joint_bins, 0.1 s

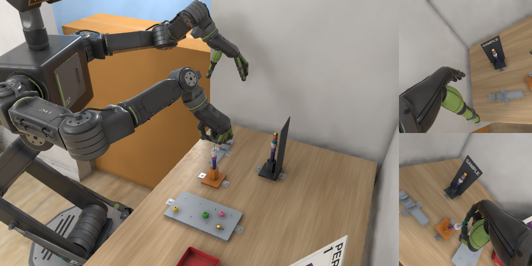R joints 94 31 -86 88 -114 80 -118, 584 -120 930, -9 2 -100, 99 -6 -9, 3, tips 18 33 106, 19 58 107, 7 45 64, -10 42 58, -22 41 52. L joints 91 23 -61 82 56 -97 48, 597 108 1046, 0 0 -100, -100 0 0, 96, tips 15 12 123, 21 -106 124, 4 -106 125, -13 -107 122, -28 -104 102. Torso joints 323. Base. Camera 660 -936 1515, -12 82 -56, 99 14 -1

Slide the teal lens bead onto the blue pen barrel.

127 128 127 128 127 127 129 0 128 128 128 128 128 128 128 128 128 128 128 128 128 128 128 128 128 128 128 128 128 128 255 128 128 128 128 128 128 128 128 128 128 128 128 128 128 128 128 128 128 128
